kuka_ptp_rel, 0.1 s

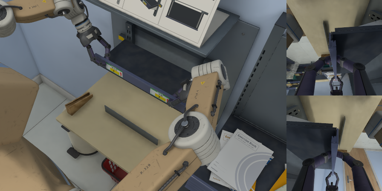R joints 112 18 -123 50 -52 56 -39, 547 -164 1047, 3 54 -84, -100 -1 -4, 5, tips 0 -11 144, 0 10 144. L joints 112 17 -122 52 -50 55 -37, 547 154 1046, 3 -55 -84, 100 0 4, 5, tips 0 10 144, 0 -11 145. Torso joints 504. Camera 3 -418 1811, 51 36 -78, 59 -80 2

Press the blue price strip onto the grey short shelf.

R: PTP_REL {A1 -0.46, A2 -0.03, A3 0.07, A4 -0.10, A5 0.25, A6 -0.27, A7 -0.02}
R: GRIP(0.0)
L: PTP_REL {A1 -0.46, A2 0.14, A3 0.14, A4 0.14, A5 0.22, A6 -0.42, A7 -0.06}
L: GRIP(0.0)
